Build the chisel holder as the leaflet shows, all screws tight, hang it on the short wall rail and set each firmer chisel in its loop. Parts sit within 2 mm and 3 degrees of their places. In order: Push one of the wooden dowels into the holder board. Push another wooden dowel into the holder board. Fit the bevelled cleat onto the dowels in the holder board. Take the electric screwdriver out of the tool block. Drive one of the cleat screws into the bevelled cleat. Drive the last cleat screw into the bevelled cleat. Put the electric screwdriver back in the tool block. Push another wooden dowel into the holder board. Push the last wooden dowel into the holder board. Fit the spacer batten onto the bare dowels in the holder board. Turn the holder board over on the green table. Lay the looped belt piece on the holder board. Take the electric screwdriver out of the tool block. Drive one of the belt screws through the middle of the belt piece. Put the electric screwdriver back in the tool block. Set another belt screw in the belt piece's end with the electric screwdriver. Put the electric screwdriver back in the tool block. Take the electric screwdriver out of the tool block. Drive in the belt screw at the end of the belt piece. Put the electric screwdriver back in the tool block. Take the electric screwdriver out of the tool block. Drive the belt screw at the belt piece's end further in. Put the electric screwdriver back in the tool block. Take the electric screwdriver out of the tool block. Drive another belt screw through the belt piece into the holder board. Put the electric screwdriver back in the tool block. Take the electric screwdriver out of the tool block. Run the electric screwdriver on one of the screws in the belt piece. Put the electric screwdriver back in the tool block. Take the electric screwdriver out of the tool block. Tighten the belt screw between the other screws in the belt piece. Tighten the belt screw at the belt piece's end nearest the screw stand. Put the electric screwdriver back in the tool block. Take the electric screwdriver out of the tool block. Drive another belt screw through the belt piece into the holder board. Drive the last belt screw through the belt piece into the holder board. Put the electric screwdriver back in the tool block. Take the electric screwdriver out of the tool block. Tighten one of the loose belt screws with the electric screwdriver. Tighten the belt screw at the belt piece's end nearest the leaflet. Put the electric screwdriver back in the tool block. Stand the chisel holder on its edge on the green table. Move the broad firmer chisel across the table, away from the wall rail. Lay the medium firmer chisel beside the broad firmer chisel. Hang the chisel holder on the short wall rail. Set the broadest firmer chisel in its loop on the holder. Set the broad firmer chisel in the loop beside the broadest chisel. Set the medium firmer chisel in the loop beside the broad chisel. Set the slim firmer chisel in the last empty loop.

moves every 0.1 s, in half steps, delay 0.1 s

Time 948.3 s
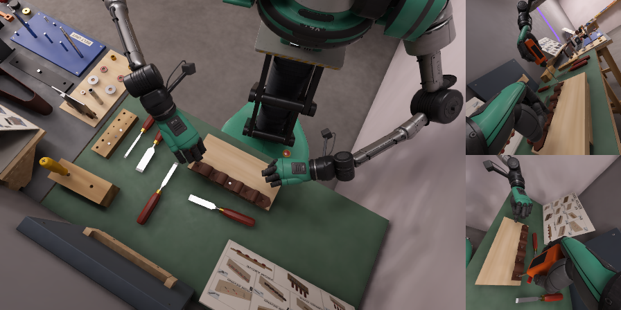C570 R484672317502600500565499424036t515523624i521573625m505573625r487569622l472571609e438619414 L539699307450587499587550501000t521456581i518454624m506456574r490460566l478461560e654664349

hold
hold
R500496500
hold
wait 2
R500508502500500498500
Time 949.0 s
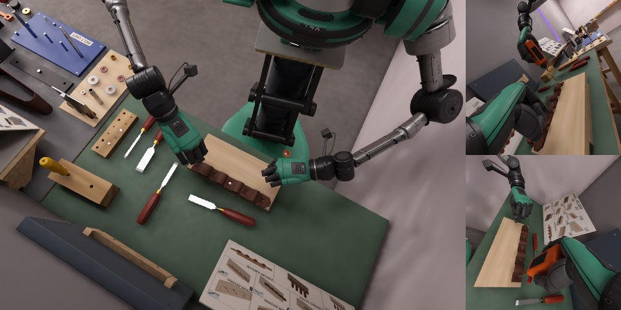C570 R485672317502600500565498424036t515522624i521573625m505573625r487569622l472571609e439619413 L538699307450587499587550501000t521456581i518454624m506456574r490460566l478461560e654664349

R500518502502500499500
R500514502
R500504500
hold
hold
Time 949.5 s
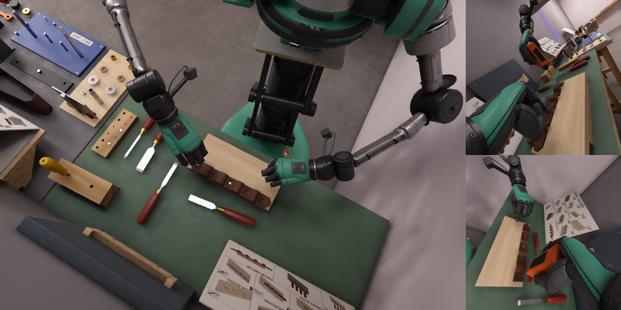C570 R484675317503600501565499424036t515522624i521573625m505573625r487569622l472571609e439620413 L538699307450587499587550501000t521456581i518454624m506456574r490460566l478461560e654664349

hold
R500496502
R500494502498500501500
hold
hold
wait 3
